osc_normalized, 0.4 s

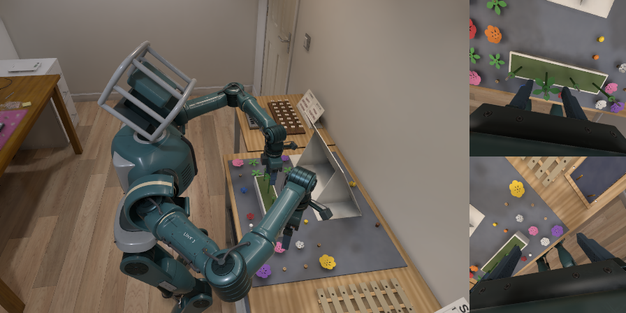R 432 -278 246, -1 0 -100, -50 -87 0, 110. L 454 43 158, 0 0 -100, 1 -100 0, 56. Base. Camera 174 -807 1000, 12 76 -64, 99 -14 2

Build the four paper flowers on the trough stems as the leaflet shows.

[0.000, 0.000, 0.000, 0.000, 0.000, 0.000, -1.00, -0.003, 0.076, 0.193, -0.001, 0.000, 0.049, -0.02, 0.000, 0.000, 0.000]
